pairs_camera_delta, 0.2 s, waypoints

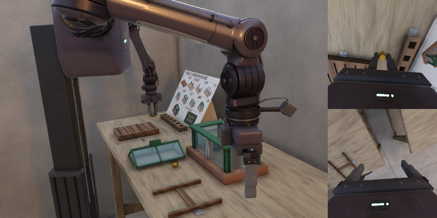R 165 142 641, 7 96 27, 0 27 -96, 110. L -63 29 1771, 8 96 27, 90 -18 39, 24. Base. Camera 1391, -7 -96 -27

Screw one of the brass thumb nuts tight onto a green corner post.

R: position x=+0 y=+1 z=-1 rotation rx=+0.1 ry=+0.0 rz=+0.0 | L: position x=+26 y=-21 z=-48 rotation rx=-0.9 ry=-5.6 rz=-1.2 grip=-24 | base forward=+0 left=+0 turn_left=+0.0
